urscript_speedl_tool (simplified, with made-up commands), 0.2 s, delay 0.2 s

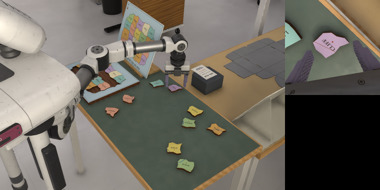R 155 939 1261, 0 100 0, 100 0 -2, 75. Base. Camera 973, 0 62 78, 100 1 0

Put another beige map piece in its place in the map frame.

speedl(in_tool([0.000, 0.000, 0.003, 0.00, 0.00, 0.00]), a=5)
rq_move(82)
set_base([0.000, 0.000, 0.00])
